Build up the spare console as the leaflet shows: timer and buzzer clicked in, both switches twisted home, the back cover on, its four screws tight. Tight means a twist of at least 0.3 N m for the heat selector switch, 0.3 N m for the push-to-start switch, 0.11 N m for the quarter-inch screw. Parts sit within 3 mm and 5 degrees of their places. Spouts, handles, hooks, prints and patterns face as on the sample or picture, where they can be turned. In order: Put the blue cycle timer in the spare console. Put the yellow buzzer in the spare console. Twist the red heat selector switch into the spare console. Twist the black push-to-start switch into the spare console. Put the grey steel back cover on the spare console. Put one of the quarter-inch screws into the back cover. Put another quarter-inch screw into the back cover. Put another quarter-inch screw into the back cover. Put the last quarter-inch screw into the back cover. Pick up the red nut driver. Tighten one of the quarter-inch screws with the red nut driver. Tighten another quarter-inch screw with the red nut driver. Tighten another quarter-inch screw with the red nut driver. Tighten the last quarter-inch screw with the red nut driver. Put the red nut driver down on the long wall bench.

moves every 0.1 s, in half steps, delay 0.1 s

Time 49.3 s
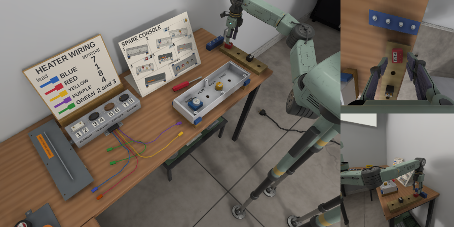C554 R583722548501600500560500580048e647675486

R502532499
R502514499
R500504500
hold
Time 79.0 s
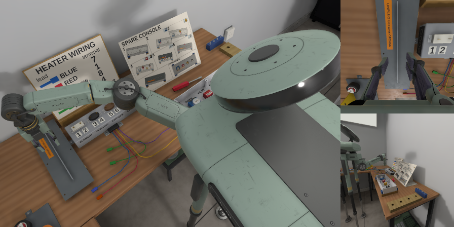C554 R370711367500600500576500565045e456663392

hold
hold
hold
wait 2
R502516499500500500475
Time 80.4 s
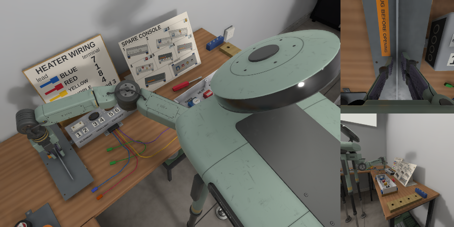C554 R371731366500600500576500565020e456672397

R500502500
hold
hold
R500500500500500500480
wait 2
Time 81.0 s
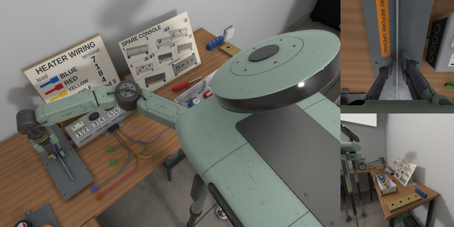C554 R371731366500600500576500565018e456672397

hold
hold
hold
hold
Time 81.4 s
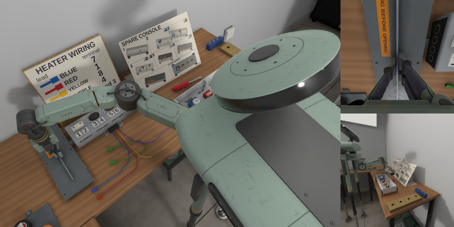C554 R371731366500600500576500565004e456672397

hold
R500498500
R500486500
R500468500
R502432499
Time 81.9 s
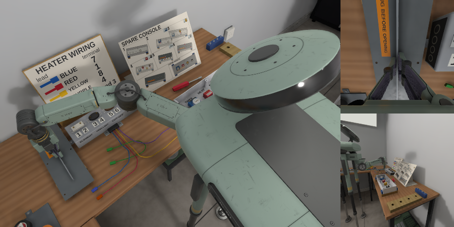C554 R371731366500600500576500565004e456672397

R509402495500496500500
R529400480500484500500
R553422465500472500500
R576450455500464500500
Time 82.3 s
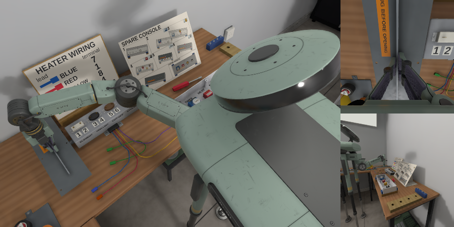C554 R373714365500600500573500568004e458663396

R589474453500458500500
R599488462499454498500
R604492477499454496500
R606494506499458498500e553498569
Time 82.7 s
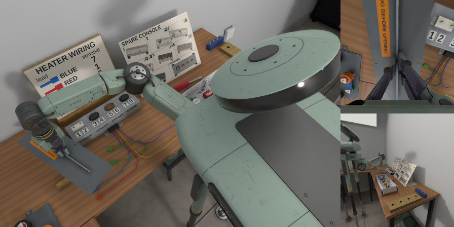C554 R391707355499600501549500587004e466657406

R602494533499462498500
R598496551499468496500
R593498561499472496500
R592498566499472498500
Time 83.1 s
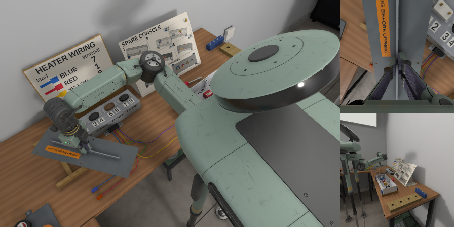C554 R413706360499600500523500597004e479656421

R593498568499472498500
R590498564499474498500
R590498564499474498500
R590498564499472498500e591532549
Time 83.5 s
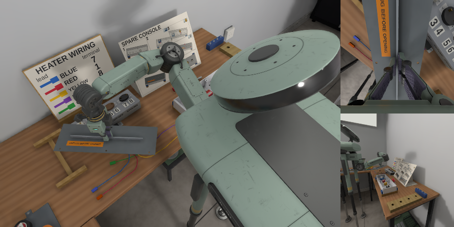C554 R432706374499600500502500600004e498658436

R590498564501472497500e597528543
R590498564499474498500e614504531
R592498566499476498500e622504524
R592496566499478498500e627500514
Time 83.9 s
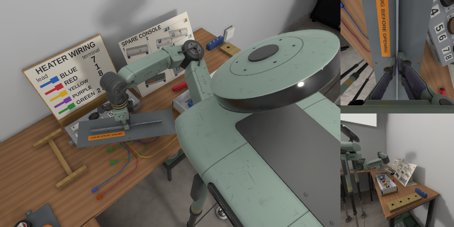C554 R451706388499600500481500598004e520663445

R592498566499478498500e630500502
R592498564500478500500e634498490
R593500563500480500500e636500479
R591500562501482497500e634490467
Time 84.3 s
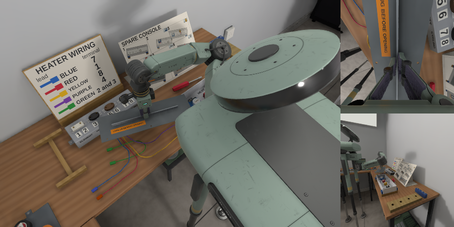C554 R471706402499600500465500594004e548663446

R592500564501484497500e634488454
R593500563499484498500e632500446
R593500561500486500500e619510440
R593500561500488500500e610506431
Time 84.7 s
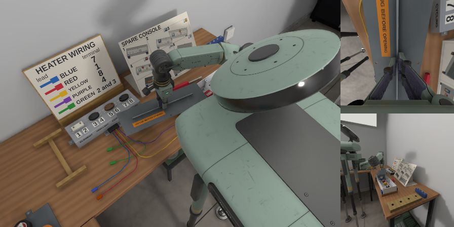C554 R490706415500600500453500588004e576663437

R591500562500488500500e600496421
R591502562501490497500e592486416
R593502561501492497500e580494418
R592502559502492499500e566496420
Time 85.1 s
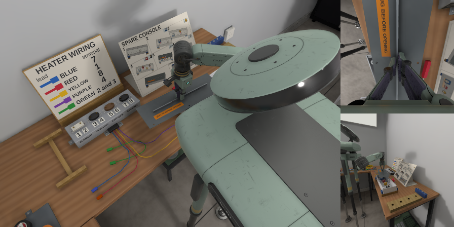C554 R510707428500600500444500583004e598664421

R592502559500492500500e557500426
R595502561500492500500e547492427
R592502559502492499500e535492435
R590500558501492497500e529502450
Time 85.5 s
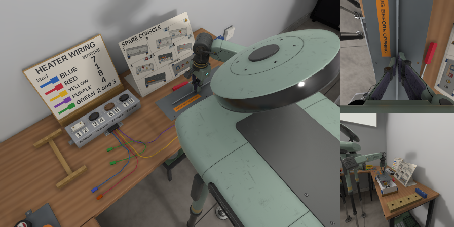C554 R530708440499600499439500579004e611664405

R584502554502494499500
R564512544506496500500
R539520529509498501500
R515516514509498501500
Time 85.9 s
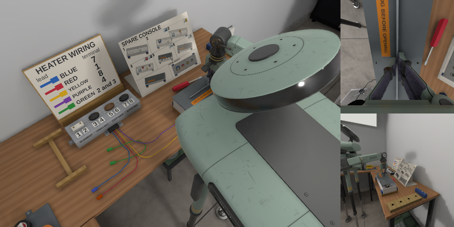C554 R547710451499600501435499576004e617667396

R504508505
R498502501503500501500
hold
hold
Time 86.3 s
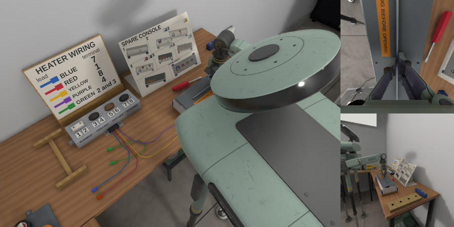C554 R549712453499600505434495575004e618670394

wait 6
R500500500
R502504499
R502506499
R500506500
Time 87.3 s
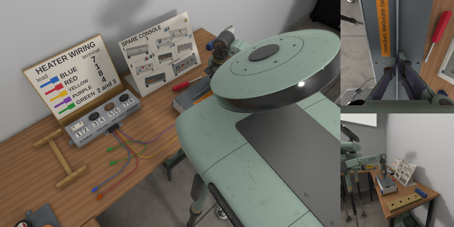C554 R549713453498600505434495575004e618671394

R497504499
R497500497
R497500497500500500500
R497500497
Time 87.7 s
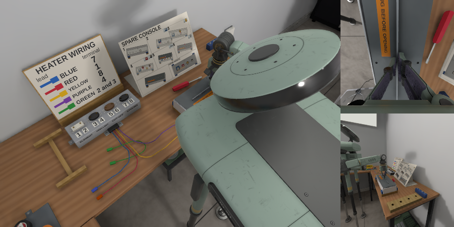C554 R549714453498600505434495575004e619671394

R499504498499500503500
R502504499
R506502498498500501500
R506498498
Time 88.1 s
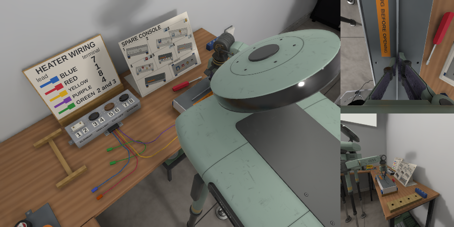C554 R549716453497600504434495575004e619672394

R505500496499500498500
R503500497497500497500
R502502499494500496500
R500502500494500496500
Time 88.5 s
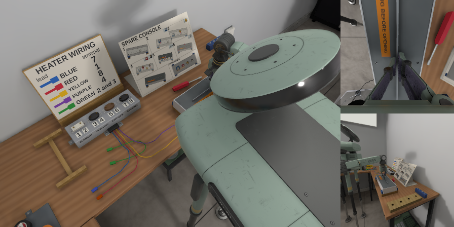C554 R549716453498600503434496575004e619672394

R498500501
R499500503
R499500503
hold
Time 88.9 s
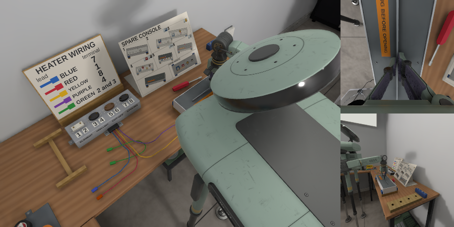C554 R549716453500600500434500575004e618671396

R500502500
hold
hold
R500498500
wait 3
R500500500500500500516
hold
hold
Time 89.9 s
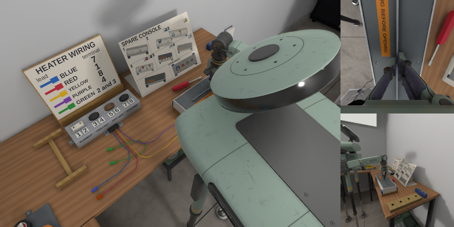C554 R549716453500600500434500575004e618671396

hold
hold
hold
R500494500
